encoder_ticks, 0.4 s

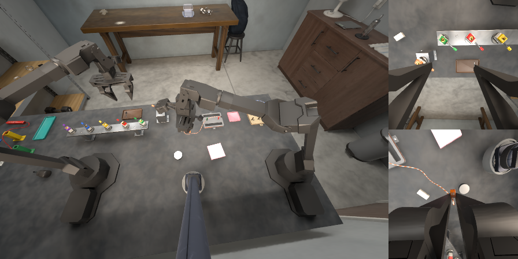R joints 72 32 53 7 96 -6, 193 20 176, -12 3 -99, -97 19 13, 6. L joints 31 -8 97 2 91 32, 331 301 234, -1 -3 -100, -2 100 -3, 66. Camera -92 -2 653, 51 -1 -86, -2 -100 0
2867,2414,2647,2132,3136,1978,6,2398,1960,3151,2069,3079,2410,66

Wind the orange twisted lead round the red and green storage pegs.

2828,2181,3048,2200,3047,1906,2,2398,1960,3151,2069,3079,2410,66
